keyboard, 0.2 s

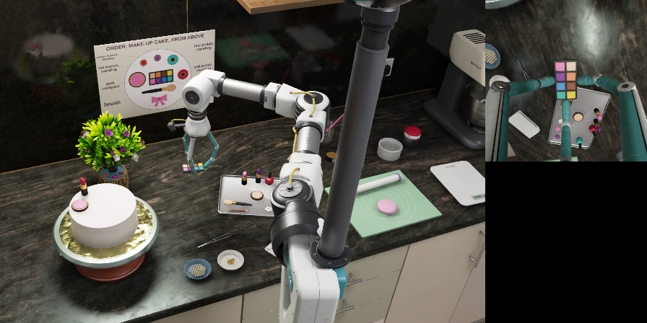R -90 1246 1541, 0 100 0, 33 0 95, 44, tips 0 -29 199, 25 14 199, -24 14 199. Base. Camera 2395, 3 62 78, 100 -5 0

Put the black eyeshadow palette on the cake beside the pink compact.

> a37 r15 s27 q2 x15 middle 0 -2 0
